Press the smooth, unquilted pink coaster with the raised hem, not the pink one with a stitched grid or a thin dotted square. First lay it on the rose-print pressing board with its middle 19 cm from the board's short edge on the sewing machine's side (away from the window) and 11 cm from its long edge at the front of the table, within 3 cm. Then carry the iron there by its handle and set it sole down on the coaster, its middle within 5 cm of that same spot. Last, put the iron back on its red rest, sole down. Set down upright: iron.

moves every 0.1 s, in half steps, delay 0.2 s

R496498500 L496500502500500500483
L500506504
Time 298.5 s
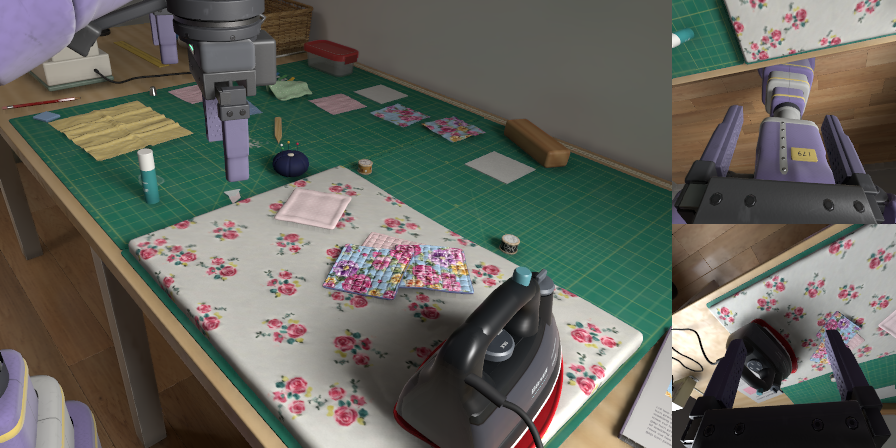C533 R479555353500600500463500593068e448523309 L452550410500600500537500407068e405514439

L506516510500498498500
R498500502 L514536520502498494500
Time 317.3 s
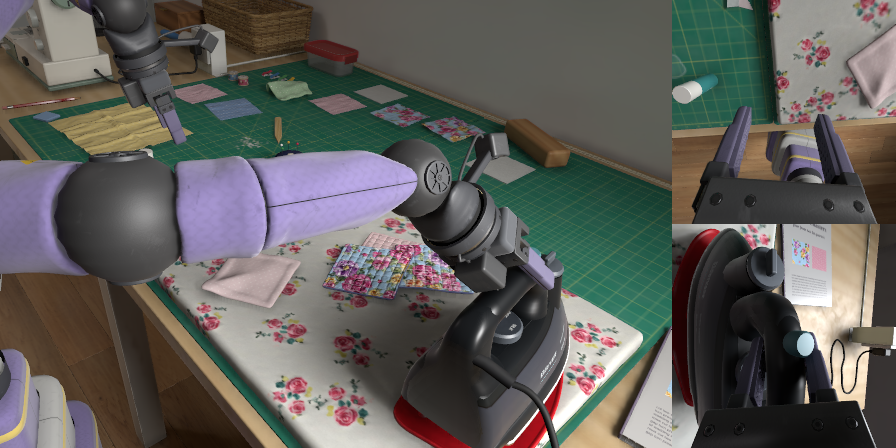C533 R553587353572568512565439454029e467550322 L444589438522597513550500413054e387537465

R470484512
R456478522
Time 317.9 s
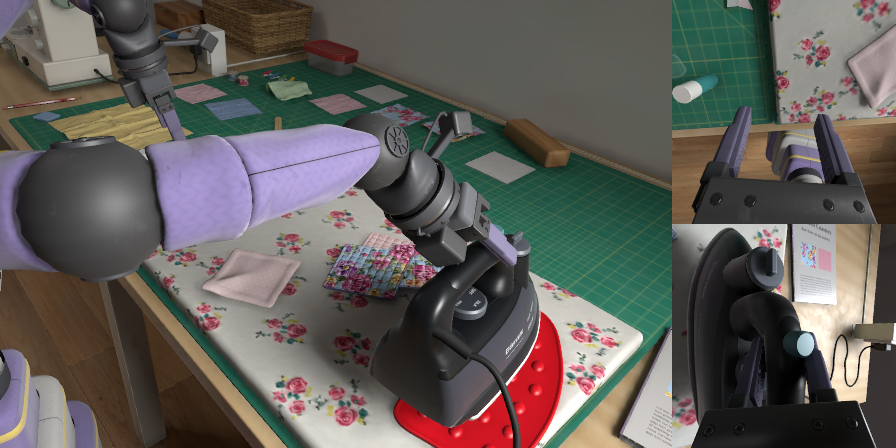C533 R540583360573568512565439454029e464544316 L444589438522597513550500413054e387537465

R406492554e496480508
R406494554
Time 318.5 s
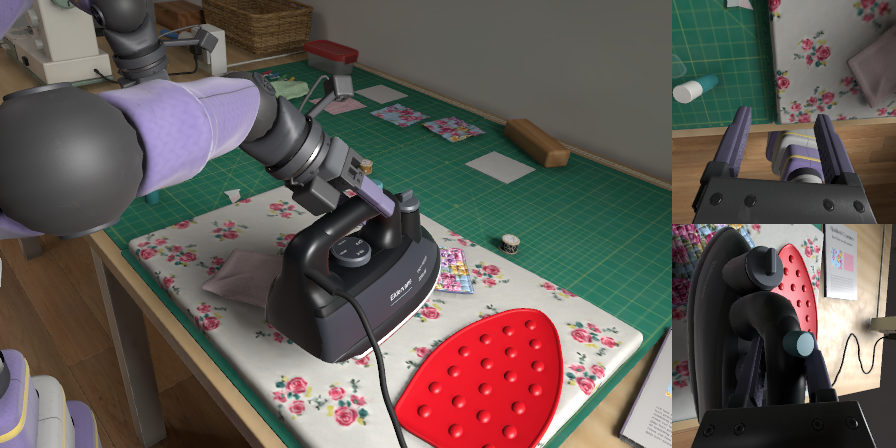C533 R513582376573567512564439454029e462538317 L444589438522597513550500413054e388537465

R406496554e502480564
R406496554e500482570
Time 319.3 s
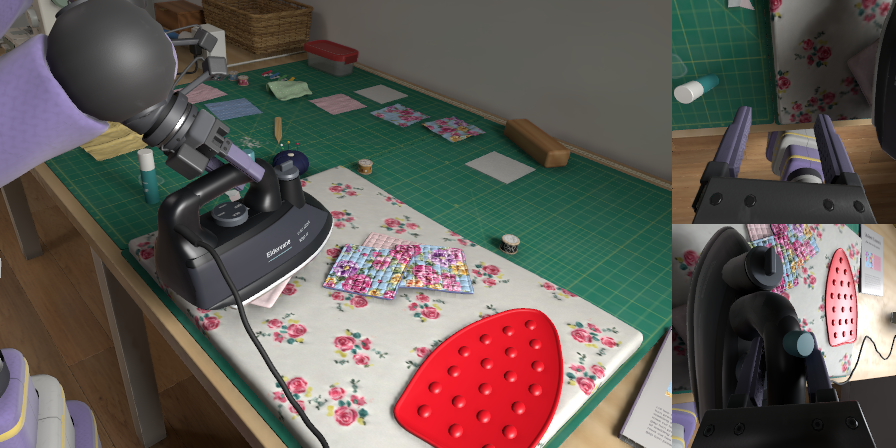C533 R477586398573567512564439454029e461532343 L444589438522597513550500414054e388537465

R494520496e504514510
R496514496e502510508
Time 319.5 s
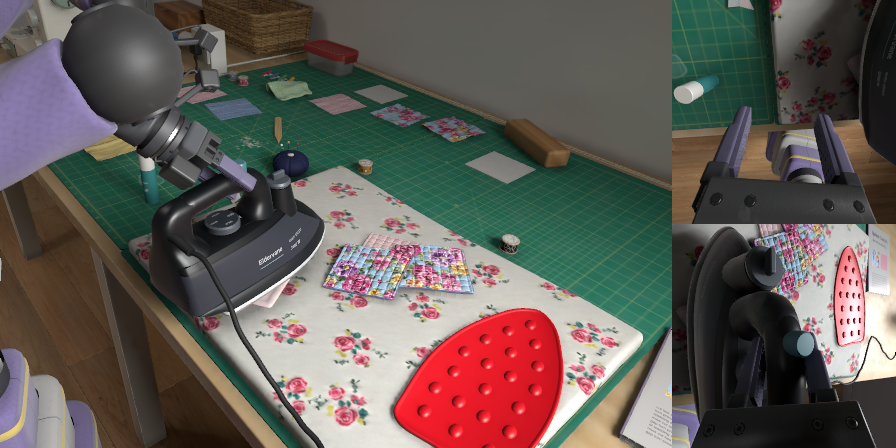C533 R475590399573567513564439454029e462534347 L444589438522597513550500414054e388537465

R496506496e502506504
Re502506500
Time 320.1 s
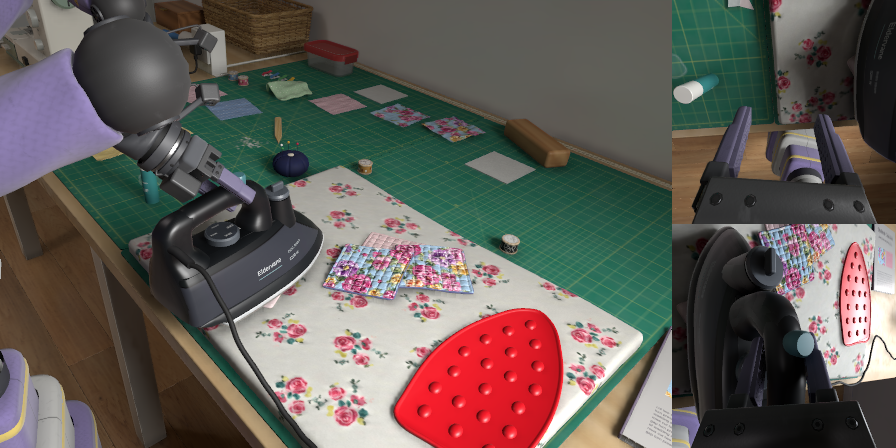C533 R475594399573567512564439454029e462536348 L444589438522597513550500413054e388537465

hold
hold
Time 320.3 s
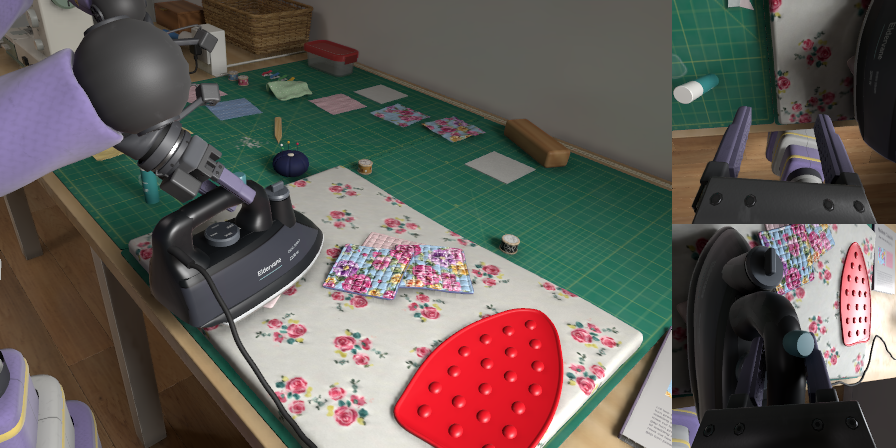C533 R475594399573567512564439454029e462537348 L444589438522597513550500413054e388537465

hold
hold
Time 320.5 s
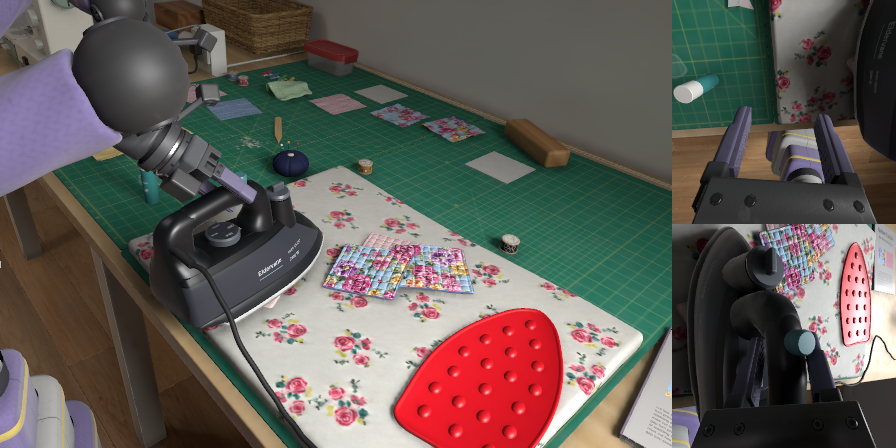C533 R475594399573567512564438455040e462537348 L444589438522597513550500413054e388537465

hold
hold
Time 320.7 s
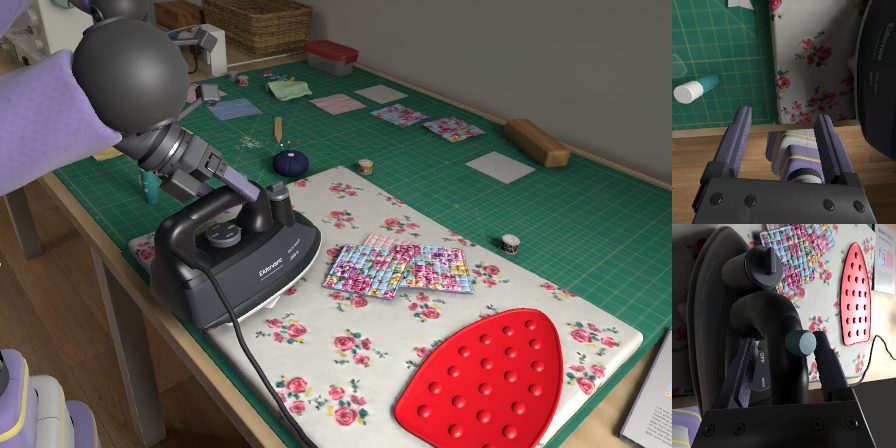C533 R475594399573567512564438454047e462537348 L444589438522597513550500414054e388537465

hold
hold
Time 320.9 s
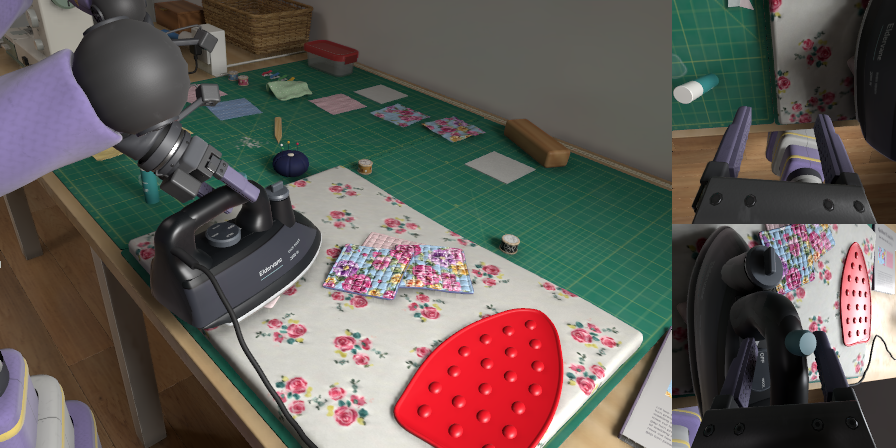C533 R475594399573567512564438454047e462537348 L444589438522597513550500414054e388537465

hold
hold
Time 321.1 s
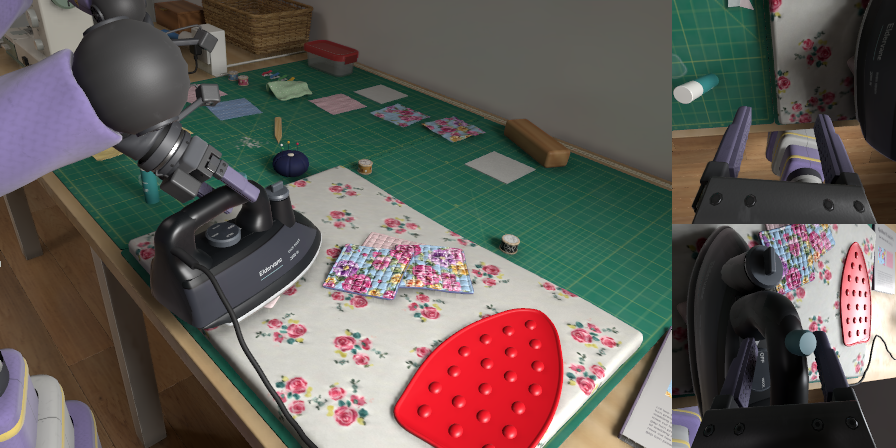C533 R475594399573567512564439454047e462537348 L444589438522597513550500413054e388537465

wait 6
R500500496
hold
R500498496
R500498496
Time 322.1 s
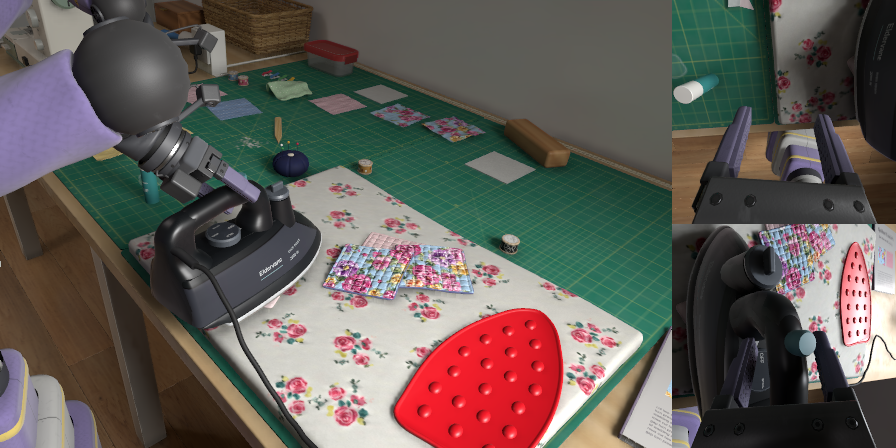C533 R475594399573567512564438454047e463537348 L444589438522597513550500413054e388537465

hold
hold
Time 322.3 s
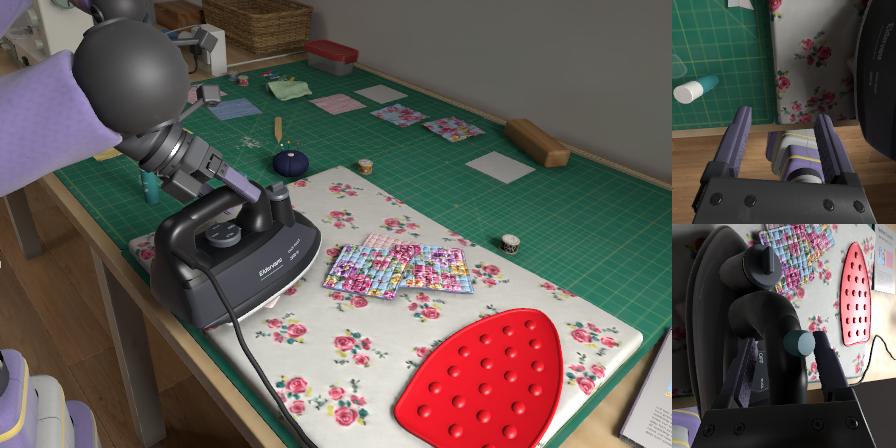C533 R476594399573567512564439454047e463537348 L444589438522597513550500413054e388537465

R498498498500500500460
R498498498500500500460
R498498496500500500460
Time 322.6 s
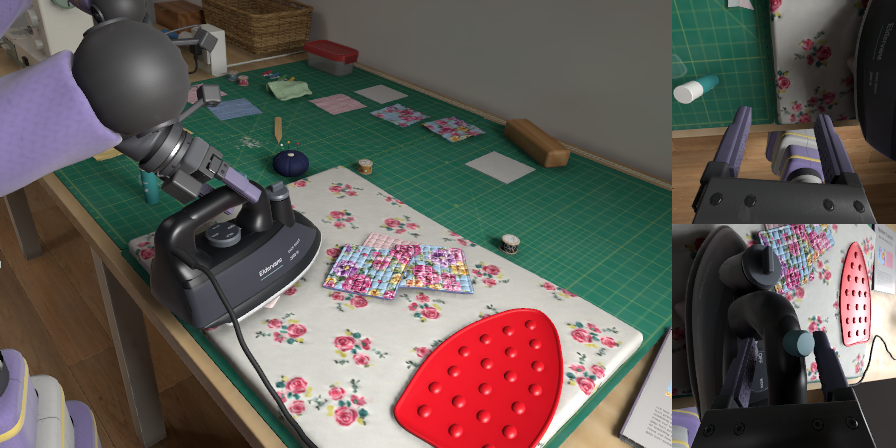C533 R476594399573567512564438454047e463537348 L444589438522597513550500413054e388537465

R498500496500500500466
hold
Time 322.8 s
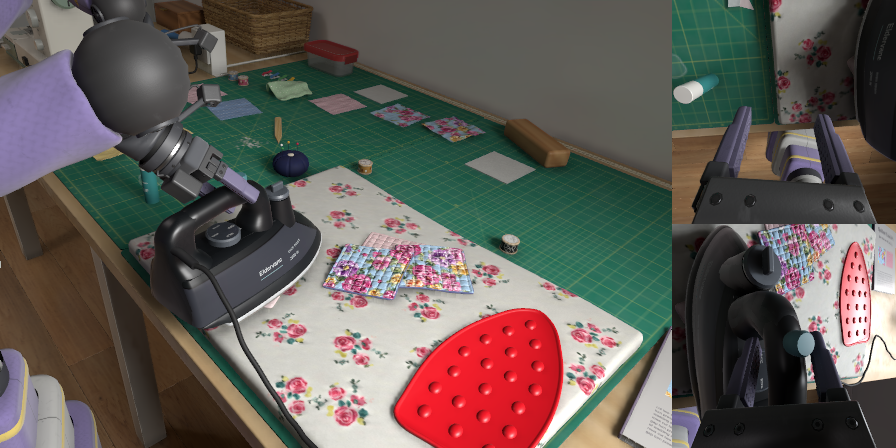C533 R476594399573567512564438455033e463537348 L444589438522597513550500413054e388537465

R498500498502502500500
R498498498
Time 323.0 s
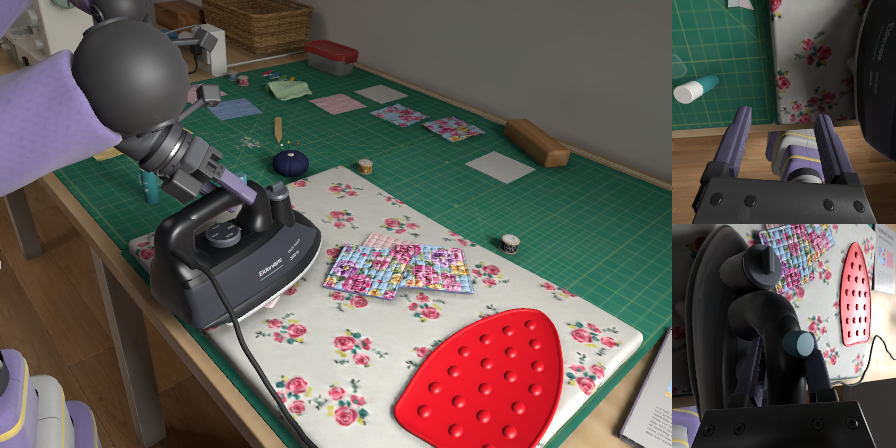C533 R476594399573568512565439455030e463537348 L444589438522597513550500413054e388537465

R498494498
R500486498
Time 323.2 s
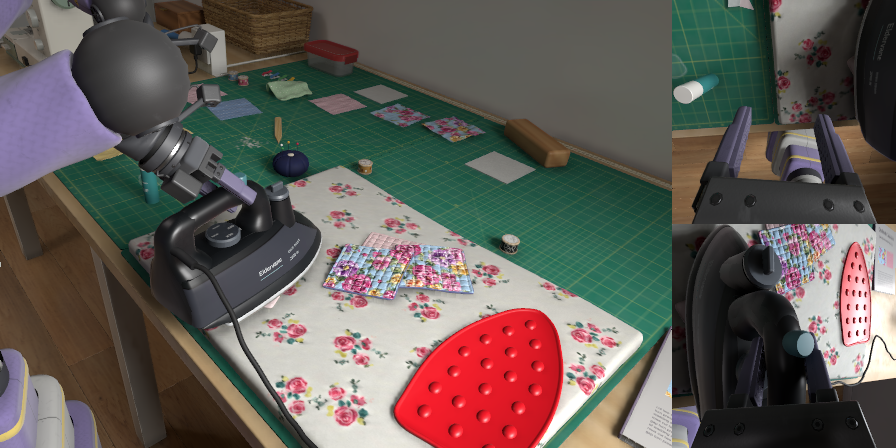C533 R476594399573568512565439455030e463537348 L444589438522597513550500413054e388537465

R500472498
R496462496e492476490
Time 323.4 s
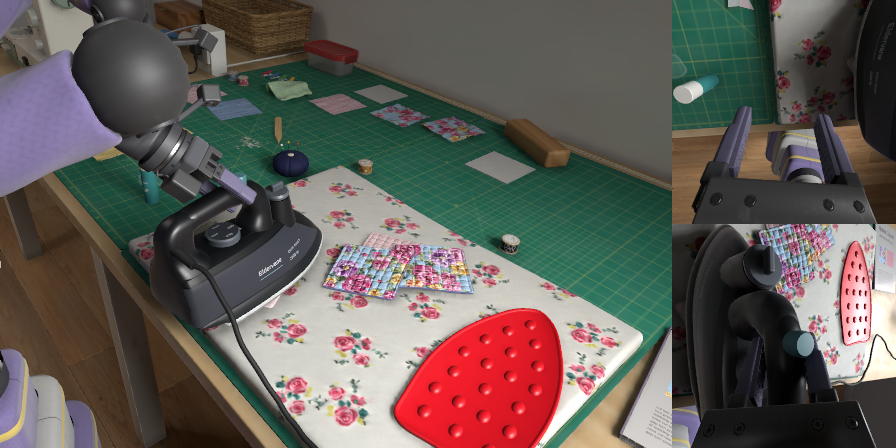C533 R475594399573568512565439454029e463537348 L444589438522597513550500413054e388537465

R494466496
R494470498
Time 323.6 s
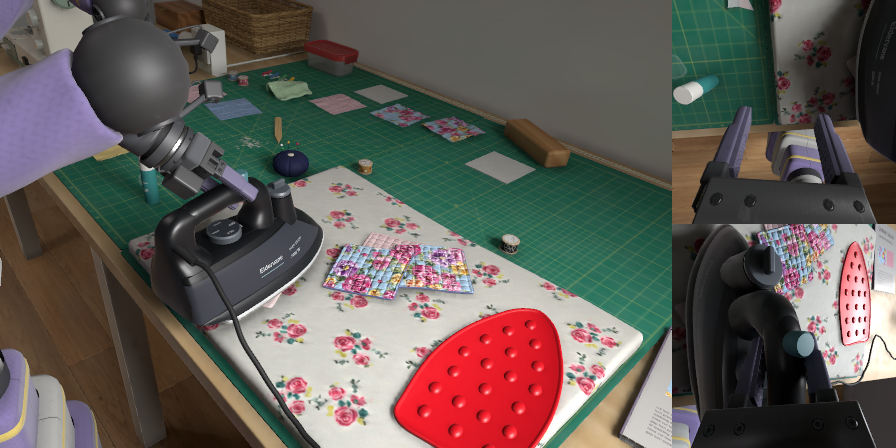C533 R476592399572568512565439454029e462536347 L444589438522597513550500413054e388537465

hold
R498490498
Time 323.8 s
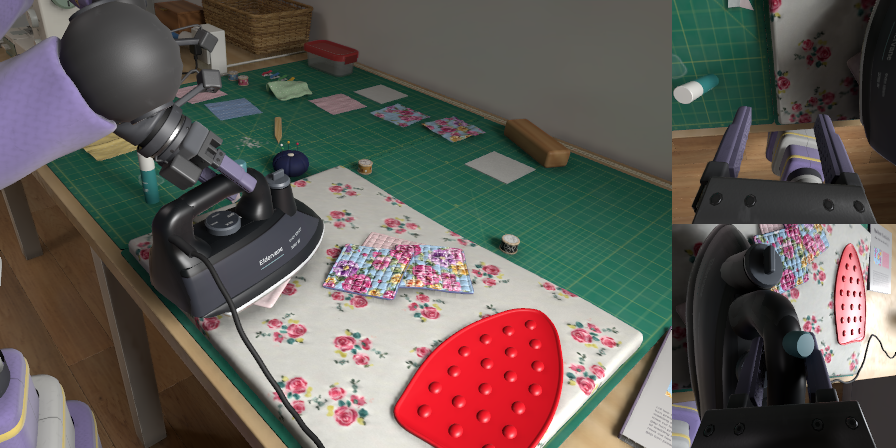C533 R476589398572568512565439454029e461533346 L444589438522597513550500413054e388537465

hold
hold
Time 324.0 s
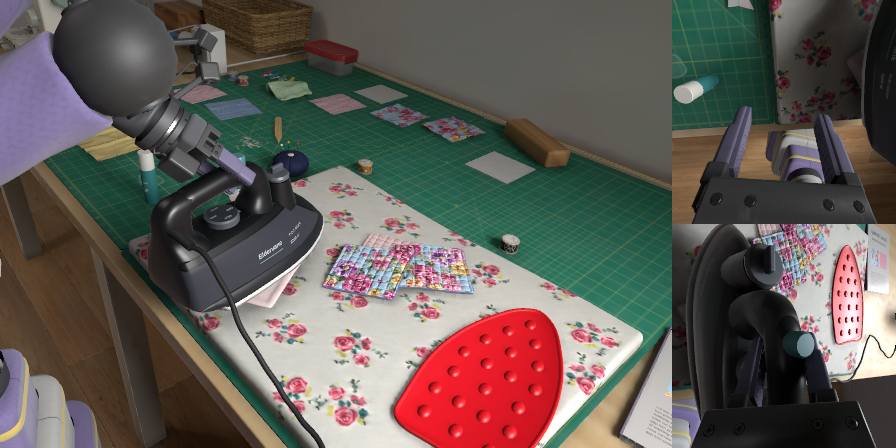C533 R475587398572568512565439454029e461532346 L444589438522597513550500413054e388537465

R502490492
R510486488
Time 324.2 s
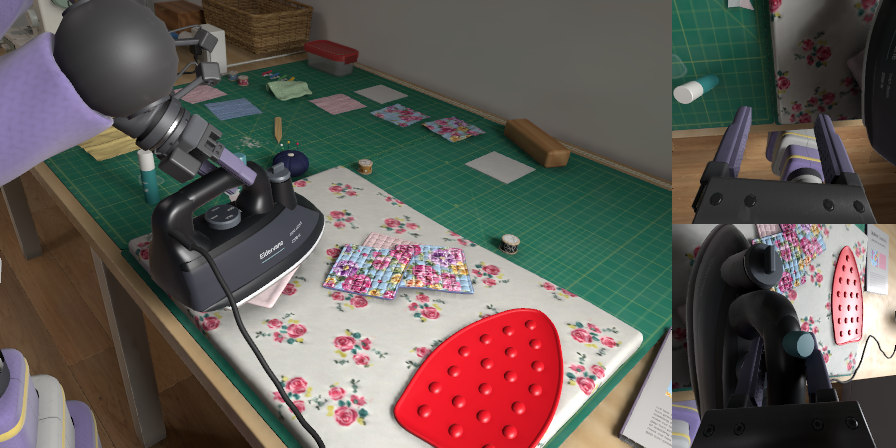C533 R476587399573568512565439454029e461532346 L444589438522597513550500413054e388537465

R524482480
R538478472
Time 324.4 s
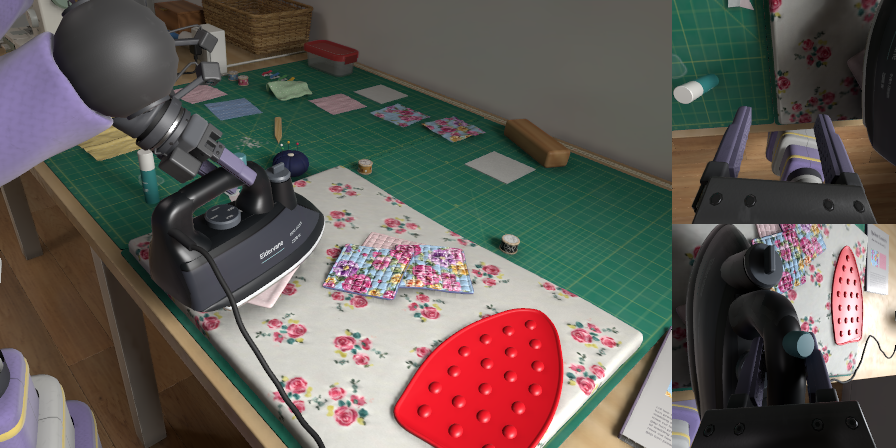C533 R476587398572568512565439454029e461532345 L444589438522597513550500413054e388537465

R554476462500500498500
R568476454
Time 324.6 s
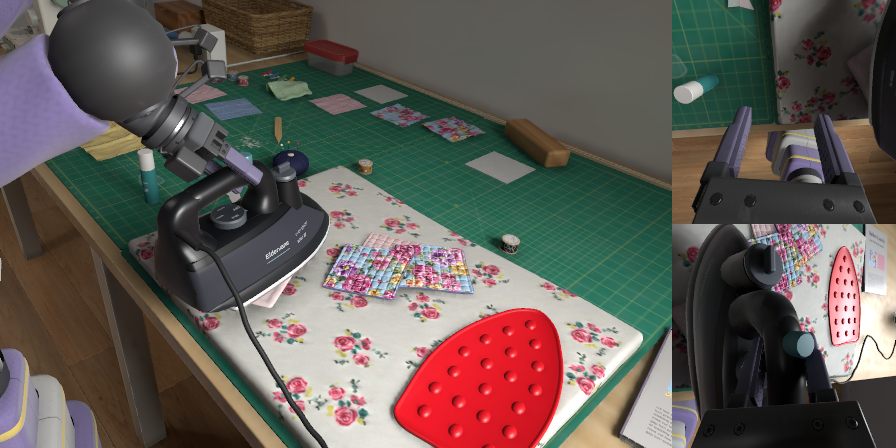C533 R479586397572568512565439454029e462532342 L444589438522597513550500413054e388537465

R578480448
R582484446e500516442
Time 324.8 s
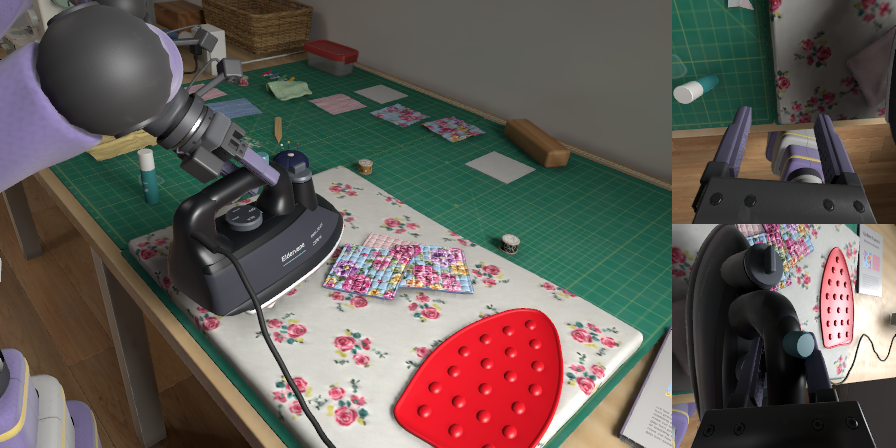C533 R485584393572568513565439455029e462532335 L444589438522597513550500413054e388537465

R582488446502500498500e498518452
R582490446e498520458
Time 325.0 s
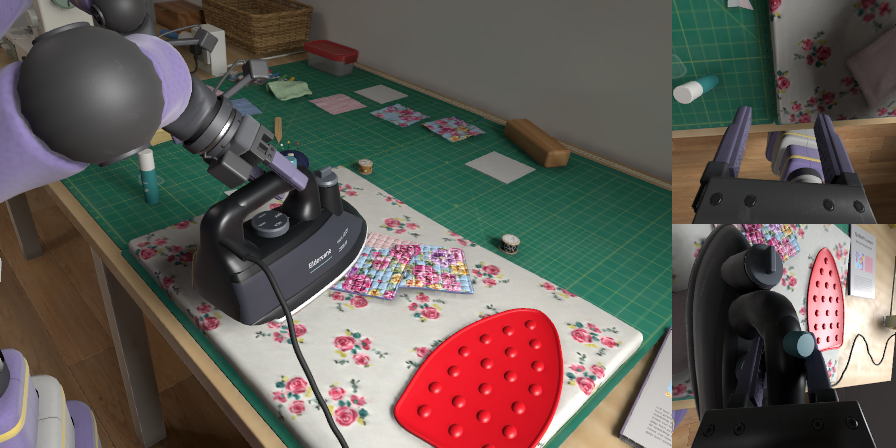C533 R494583388572568513565439455029e462534328 L444589438522597513550500413054e388537465

R584490444e500520472
R584492444e500518478
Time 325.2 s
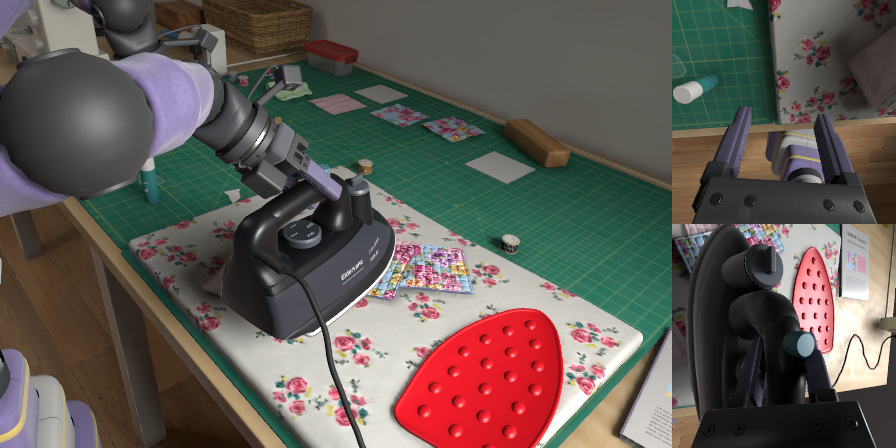C533 R504582382572568513566439455029e462536321 L444589438522597513550500413054e388537465

R582490446500500498500e504518490
R582490446e506514500
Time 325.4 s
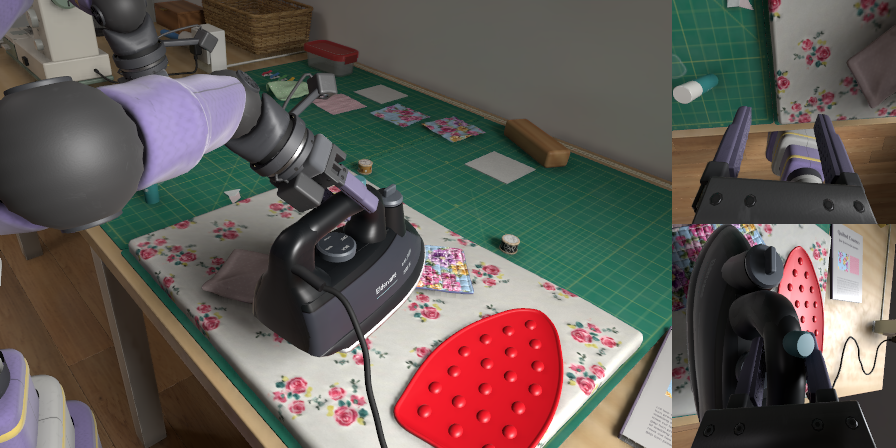C533 R514582376572568514566439455029e462538317 L444589438522597513550500413054e387537465

R582490448
R580492448
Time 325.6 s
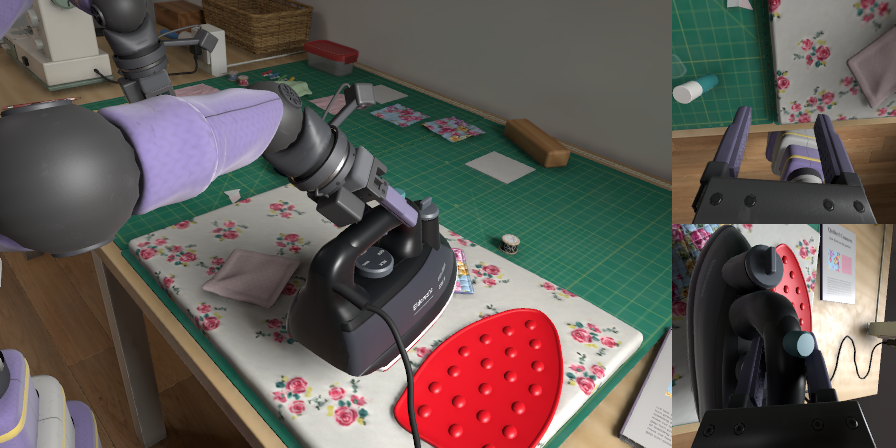C533 R526582368572568514566439456029e462541314 L444588438522597513550500413054e387537465

R574498452
R564506460500500498500
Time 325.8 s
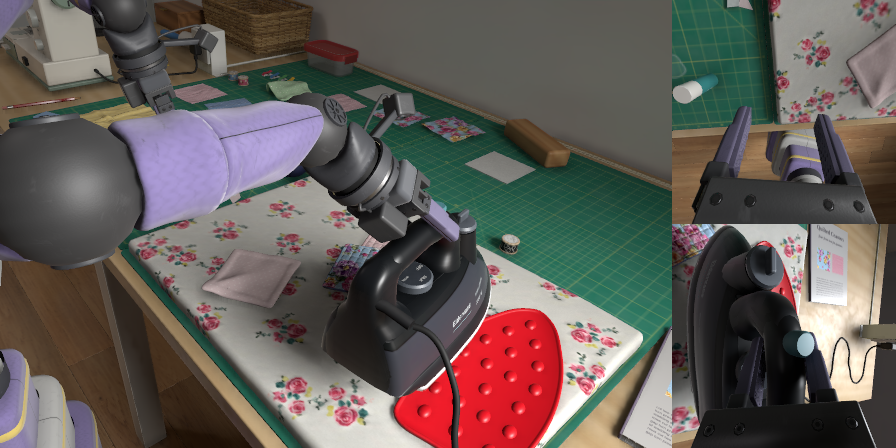C533 R534583364572568514566439456029e462542315 L444589438522597513550500413054e387537465

R546516472
R526524484
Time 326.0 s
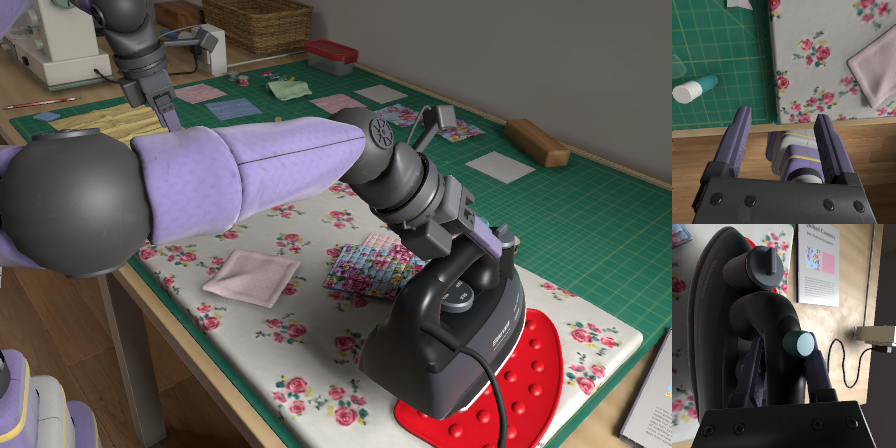C533 R543583358572568514566439456029e464544316 L444589438522597513550500413054e387537465

R508524492
R494518500
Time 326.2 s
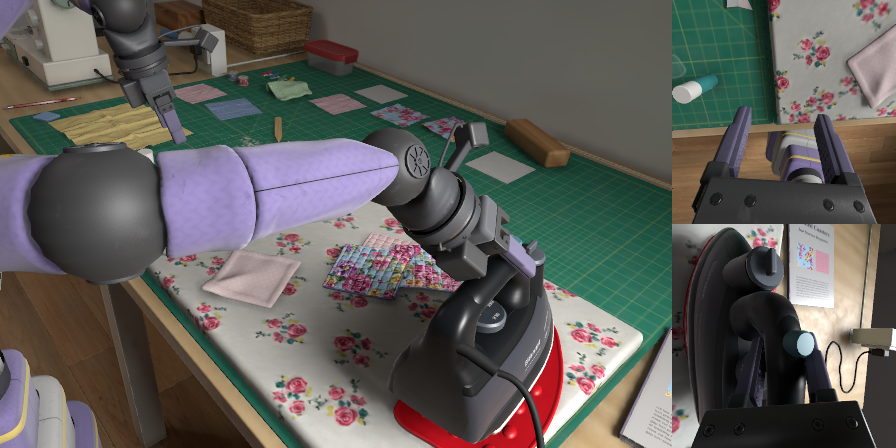C533 R549586354573567514566439456029e466548319 L444589438522597513550500413054e387537465

R490512504
R490508504
